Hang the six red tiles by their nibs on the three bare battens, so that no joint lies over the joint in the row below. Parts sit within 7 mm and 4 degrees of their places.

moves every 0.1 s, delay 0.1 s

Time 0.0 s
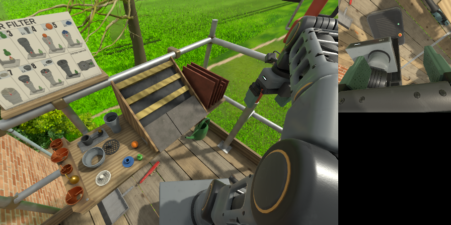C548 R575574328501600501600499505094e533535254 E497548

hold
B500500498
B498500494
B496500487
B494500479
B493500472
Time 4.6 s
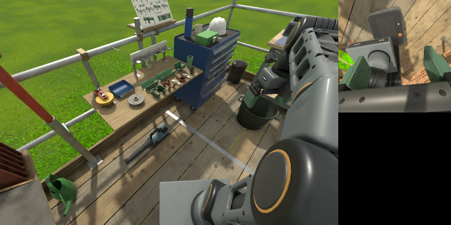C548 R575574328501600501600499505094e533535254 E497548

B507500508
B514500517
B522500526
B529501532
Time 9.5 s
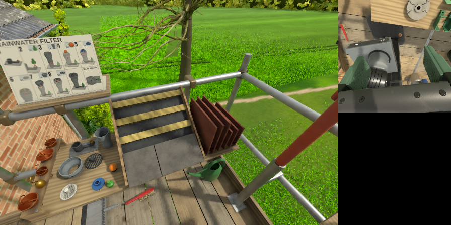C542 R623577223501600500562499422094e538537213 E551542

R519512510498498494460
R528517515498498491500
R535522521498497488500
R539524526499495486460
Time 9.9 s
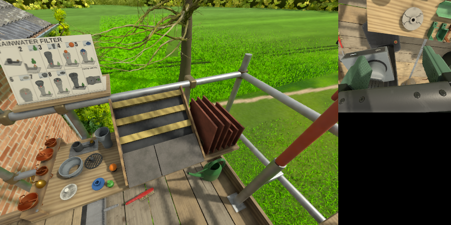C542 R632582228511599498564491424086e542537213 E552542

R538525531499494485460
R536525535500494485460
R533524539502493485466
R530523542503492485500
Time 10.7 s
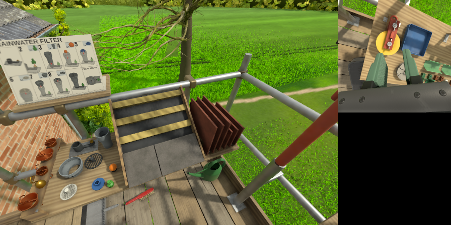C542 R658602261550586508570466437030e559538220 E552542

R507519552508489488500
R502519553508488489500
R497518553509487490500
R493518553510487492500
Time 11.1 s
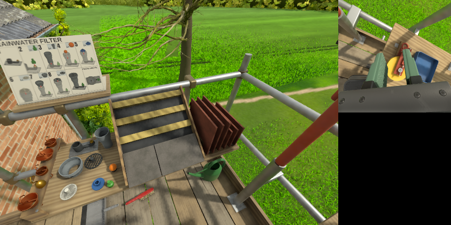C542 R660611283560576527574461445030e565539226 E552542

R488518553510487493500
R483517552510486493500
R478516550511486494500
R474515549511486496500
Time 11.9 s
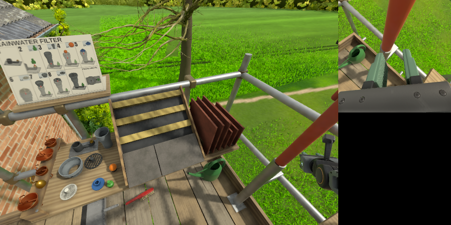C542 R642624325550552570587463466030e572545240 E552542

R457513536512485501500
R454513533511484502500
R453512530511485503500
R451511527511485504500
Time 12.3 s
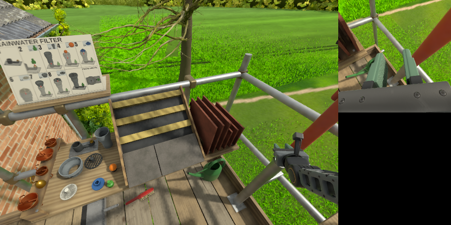C542 R623630340532540586593469480030e573549248 E552542

R450510522511485505500
R449510518511485506500
R449509515510484506500
R449508512510485507500
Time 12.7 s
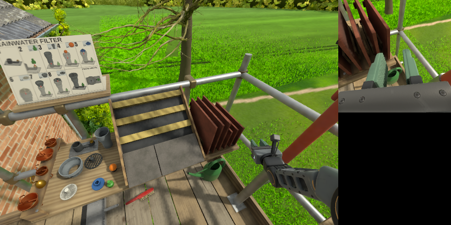C542 R602635349510527596598479496030e572553256 E552542

R449507508509485508500
R449507505509485508500
R450506502509485509500
R452505499508486509500
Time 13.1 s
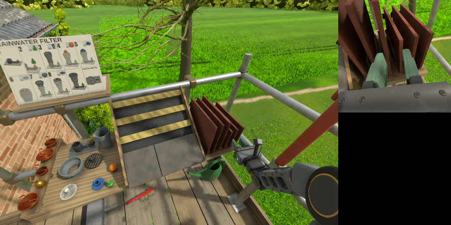C542 R580638352486514598598489516030e570557263 E552542

R458504496507488508500
R465503495506489507500
R476502496504492506500
R485501498502495504500
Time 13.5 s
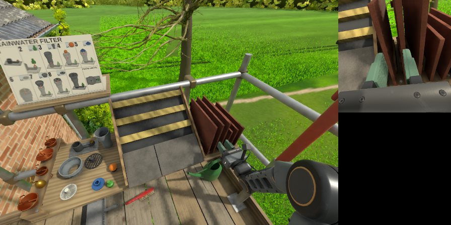C542 R563639351468502595595498532030e567561268 E552542

R493500499
hold
hold
hold
R497500506
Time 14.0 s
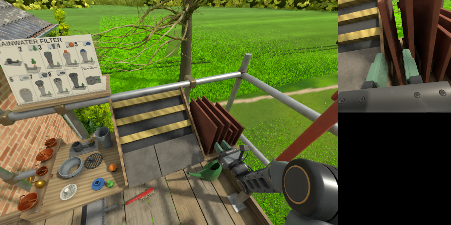C542 R561639350466500594594500534030e566562269 E552542

R493499513
R489499521
R487499527
R485499533
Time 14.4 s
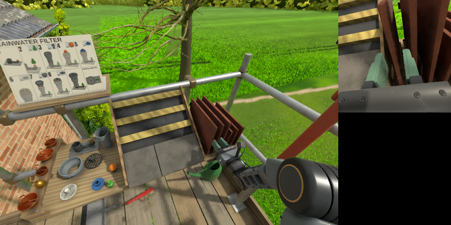C542 R558639355466500594594500534030e564564271 E552542

R486499536
R488500533
R490500529
R491500523
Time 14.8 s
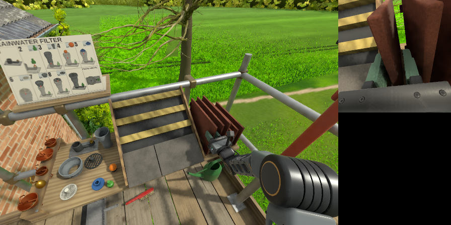C542 R552639370466500594594500534030e560568276 E552542

R493500519
R492500522
R490502525
R488502527
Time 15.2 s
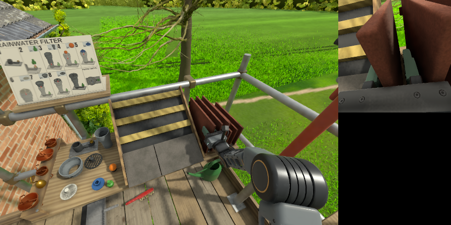C542 R550638378466499594594500534030e558572280 E552542

R488503527
R500502502500500500500 B500500500
hold
hold
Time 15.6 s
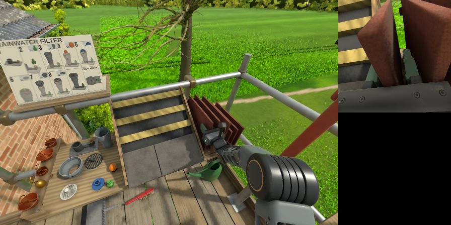C542 R548638381467499594594500533030e557573280 E552542

R501500500
hold
hold
R499500502
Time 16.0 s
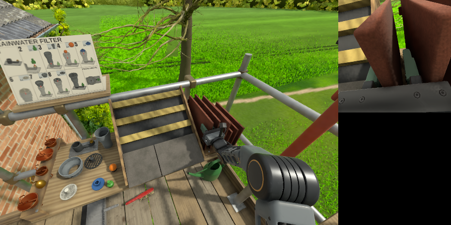C542 R549638381467499594594500533030e557573280 E552542

R498500505499500500500
R495501510
R492502516499499500500
R490503517498498500500
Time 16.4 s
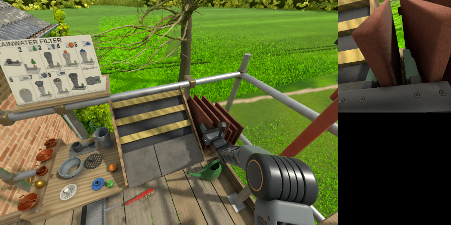C542 R548638382467499595595500533030e557574281 E552542

R492503514
R494503509
hold
hold
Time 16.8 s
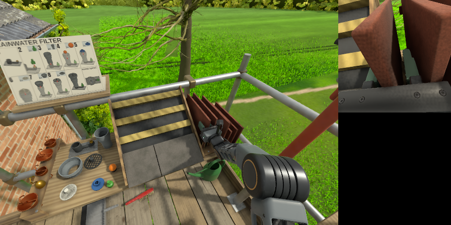C542 R546639386466500594594500534030e556576283 E552542

R497502505499499500470
R498502505
hold
hold
hold
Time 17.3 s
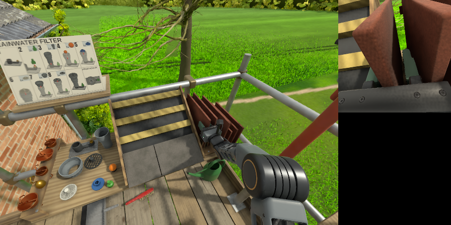C542 R546639386466500594594500534025e556576283 E552542

hold
hold
hold
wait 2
R499495501496500499500
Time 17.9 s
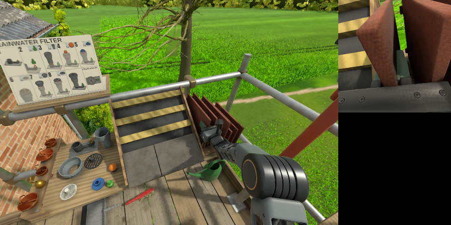C542 R546639386466500594594500534011e556576283 E552542

R501487498494500498500
R501475496488500496500
R501465495484500495500
R500461498484499495500
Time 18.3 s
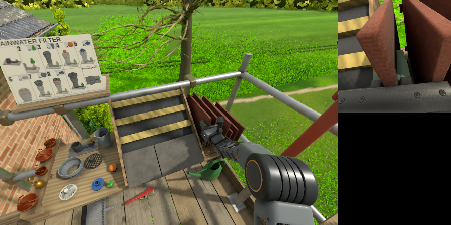C542 R546636385466510594594500534011e555571278 E552542

R499465502485500495500
R496471508486500495500
R495476511489500496500
R495479514490500497500
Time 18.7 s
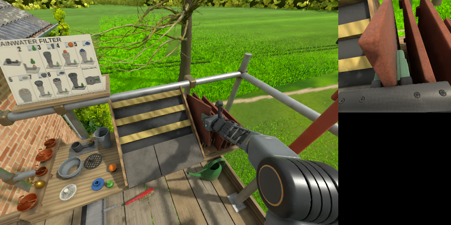C542 R546624386468537587594501534011e554561271 E552542

R494481518492500497500
R492484521493500497500
R491486524493499498500
R491481524494499498500
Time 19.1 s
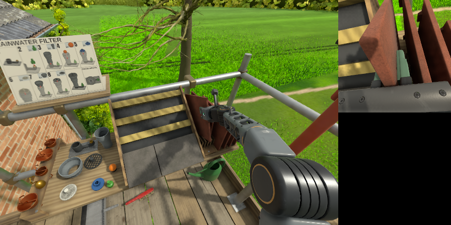C542 R543619393471553580594500534011e552564273 E552542

R492473524495499498500
R494463517496500499500
R501454499500500500500
R508450480503499501500
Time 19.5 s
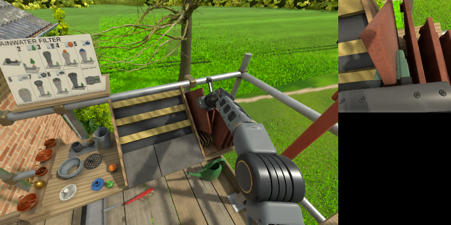C542 R540611401474565571594500534011e550574280 E552542

R514451465504498501500
R514457459503496501500
R513462460503496500500
R508464462504495498500
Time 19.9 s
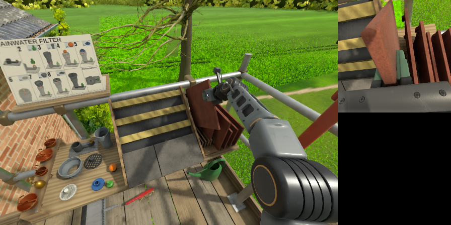C542 R545595390471565571593501537011e552560269 E552542

R501468466506494495500
R493473470508492493500
R485480476509490491500
R479483479510489490500
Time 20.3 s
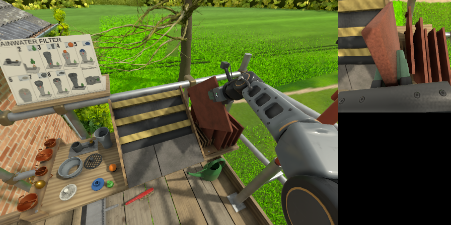C542 R546584377470564571590494544011e552549256 E552542

R476486481510489489500
R476487481511488488500
R476489480511488488500
R476491479512489488500
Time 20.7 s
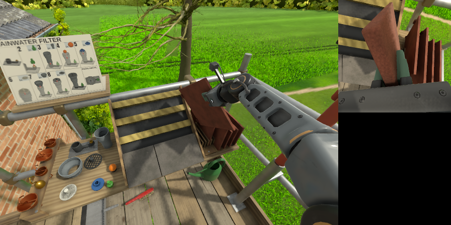C542 R536580368468560573576471558011e549543246 E552542

R475495476513490488500
R474499475514491489500
R472502474515491489500
R473504474516492490500
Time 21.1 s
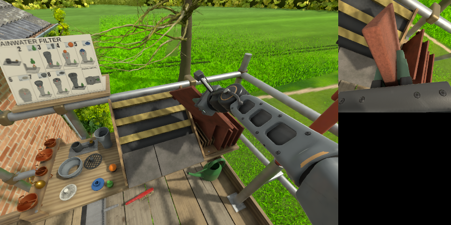C542 R525580359466554577561450562011e546540236 E552542

R478504478514494491500
R484504481511495492500
R486504484511496493500
R485502484512496494500
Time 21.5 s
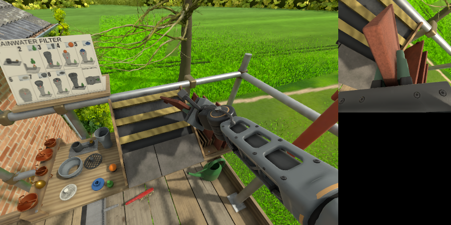C542 R515584350464545582547433557011e545538228 E552542

R485501484511496493500
R486501485510495493500
R486499487511495494500
R485501485514494494500
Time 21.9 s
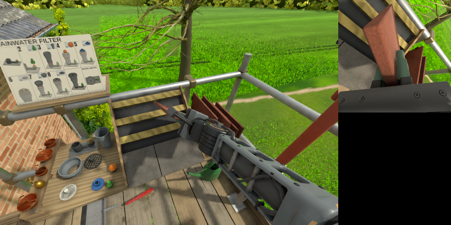C542 R508588344463539584539424552011e545537224 E552542

R483504481517494493500
R480510478518494492500
R477514477520495491500
R475520476521496492500
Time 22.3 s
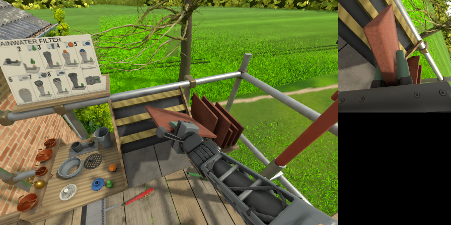C542 R500593336459528587528413541011e544537222 E552542

R474523476523497493500
R473525476524498495500
R472527476524499496500
R471528476525499496500
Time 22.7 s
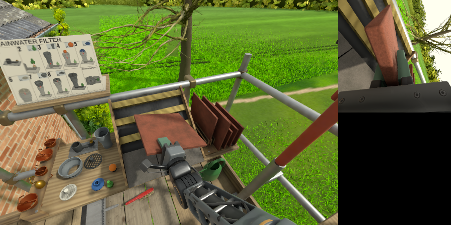C542 R489605326457510590518403519013e539538229 E552542

R471529477525499496500
R470528480525499497500
R470528484523499498500
R472525489519499498500
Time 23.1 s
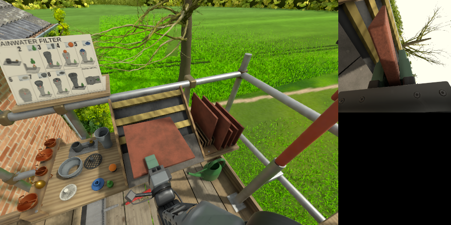C542 R478617317458490590513401495017e521548245 E552542

R478520494514499498500
R485511498510499498500
R493502499
R499495499507500500500
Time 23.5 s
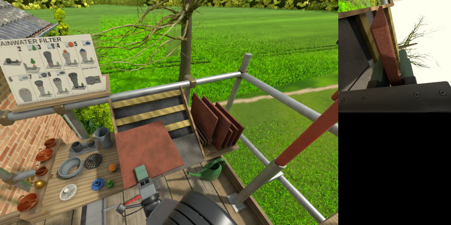C542 R467630313456477587510403479019e507560253 E552542

hold
hold
R497498509505503499500
R495501517503506498500
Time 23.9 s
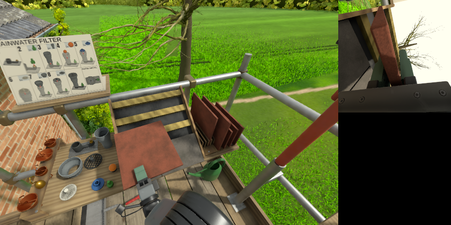C542 R466631313457477587510403479019e506561253 E552542

R495505518504505498500
R496508512506502499500
R497511509
R497512508
